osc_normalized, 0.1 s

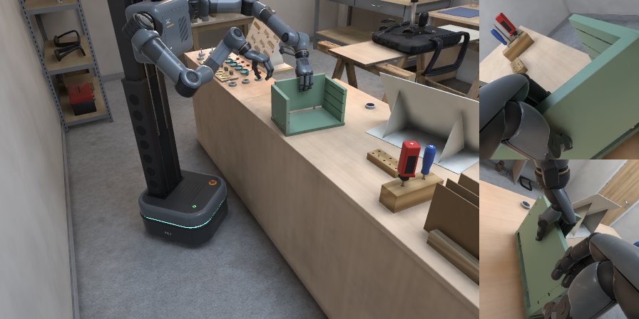R 498 102 202, 14 1 -99, 99 3 14, 30, tips 17 24 123, 26 70 124, 6 70 124, -15 71 121. L 666 153 139, -3 -4 -100, -56 83 -1, 9, tips 17 -33 123, 25 -60 124, 6 -59 124, -14 -58 120. Base. Camera 1067 -1478 814, -35 77 -54, 92 38 -6

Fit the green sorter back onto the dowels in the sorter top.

[0.000, 0.000, 0.000, 0.000, 0.000, 0.000, 0.37, 0.000, 0.000, 0.000, 0.000, 0.000, 0.000, 0.000, 0.000, 0.000, 0.000, 0.000, 0.000, -0.005, -0.002, -0.011, -0.002, 0.008, 0.001, 1.00, 0.000, 0.000, 0.000, 0.000, 0.000, 0.000, 0.000, 0.000, 0.000, 0.000, 0.000, 0.000, 0.000, 0.000, 0.000]
